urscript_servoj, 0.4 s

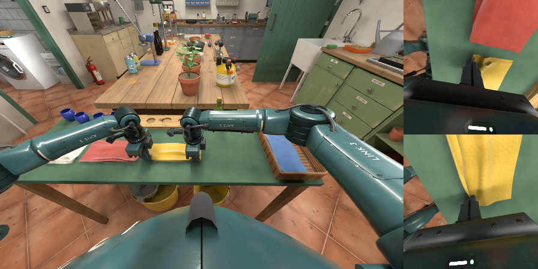R joints 80 8 -97 83 -99 81 -11, 441 30 823, 0 0 -100, 100 -3 0, 2. L joints 62 50 -73 103 -108 89 138, 446 233 823, 0 0 -100, 100 -5 0, 2. Torso joints 365. Base. Head 0 45. Camera 111 0 1295, 71 0 -71, 0 -100 0
servoj([1.3925, 0.1408, -1.6917, 1.4573, -1.7308, 1.4099, -0.1969]) # right
rq_move(250) # right
servoj([1.0735, 0.8689, -1.2707, 1.7975, -1.8908, 1.5524, 2.4060]) # left
rq_move(250) # left
set_torso([0.365])
set_base([0.000, 0.000, 0.0000])
set_head([-0.0004, 0.7846])

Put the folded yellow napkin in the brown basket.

servoj([1.4439, 0.1432, -1.6526, 1.4504, -1.6832, 1.4605, -0.2183]) # right
rq_move(243) # right
servoj([1.1305, 0.8578, -1.2384, 1.7868, -1.8435, 1.6197, 2.3975]) # left
rq_move(255) # left
set_head([0.0021, 0.7826])
